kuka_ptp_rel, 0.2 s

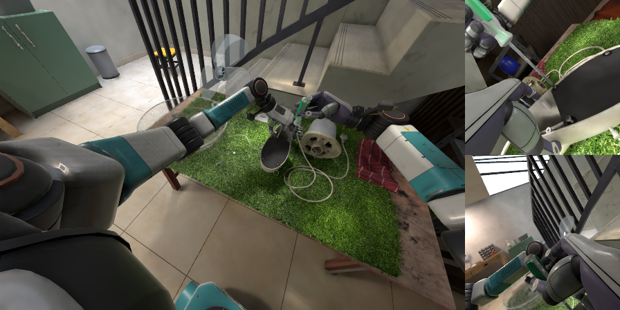R joints 76 16 -62 53 -34 63 160, 629 92 267, -62 75 -23, 71 66 25, 10, tips 17 32 122, 22 60 122, 4 56 121, -12 56 119, -27 56 107. L joints 62 24 -33 61 81 -72 -75, 697 130 94, 20 -15 -97, -14 97 -18, 71, tips 15 -7 122, 21 -96 121, 3 -89 123, -13 -87 119, -28 -88 105. Torso joints 185. Camera 174 42 544, 53 35 -77, 55 -84 0

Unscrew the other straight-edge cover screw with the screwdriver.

R: PTP_REL {A1 3.62, A2 -4.92, A3 -1.00, A4 -10.78, A5 0.24, A6 9.95, A7 -2.20}
R: GRIP(0.2)
L: PTP_REL {A1 0.00, A2 0.01, A3 -0.01, A4 0.07, A5 -0.03, A6 0.00, A7 0.07}
L: GRIP(55.7)
